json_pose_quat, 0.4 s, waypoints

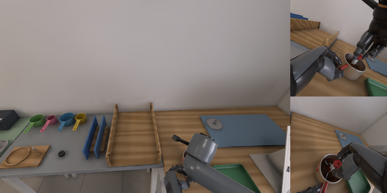R 491 -184 94, 1 1 -100, 81 -58 1, 33, tips 17 22 123, 26 71 124, 6 72 124, -13 40 66. L 420 -132 46, 54 -67 -50, -78 -63 0, 18, tips 17 -29 123, 25 -64 125, 6 -64 124, -13 -40 66. Base. Camera 138 10 648, 81 8 -59, 10 -99 0
{"right": {"position": [0.491, -0.184, 0.094], "rotation": [0.000, -0.890, -0.456, -0.007], "gripper": 0.033, "thumb": [0.017, 0.022, 0.123], "index": [0.026, 0.071, 0.124], "middle": [0.006, 0.072, 0.124], "ring": [-0.013, 0.040, 0.066]}, "left": {"position": [0.420, -0.132, 0.046], "rotation": [0.216, 0.783, -0.372, 0.449], "gripper": 0.018, "thumb": [0.017, -0.029, 0.123], "index": [0.025, -0.064, 0.125], "middle": [0.006, -0.064, 0.124], "ring": [-0.013, -0.040, 0.066]}, "base": [0.000, 0.000, 0.000]}

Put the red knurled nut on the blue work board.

{"right": {"position": [0.491, -0.184, 0.093], "rotation": [-0.002, -0.902, -0.431, -0.002], "index": [0.025, 0.071, 0.124]}, "left": {"middle": [0.006, -0.064, 0.125], "ring": [-0.013, -0.040, 0.067]}}
